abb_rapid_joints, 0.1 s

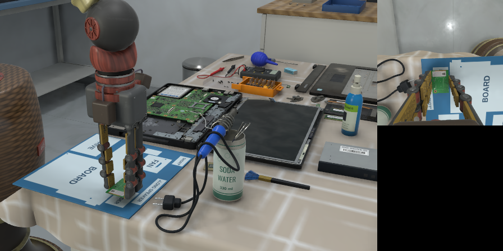R joints 42 22 29 90 1 39 74, 460 -382 42, 0 1 -100, -90 44 1, 37. Torso joints 93. Base. Camera 566 -1116 457, 2 92 -39, 100 -2 1
MoveAbsJ [42.0,21.7,29.5,90.2,0.7,38.8,73.8], vmax, fine, tool0;
g_MoveTo 37.4;
Set_torso [92.6];
Set_base [0.0,0.0,0.0];

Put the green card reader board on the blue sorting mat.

MoveAbsJ [41.9,22.2,30.0,90.3,0.2,37.5,74.8], vmax, fine, tool0;
g_MoveTo 34.1;
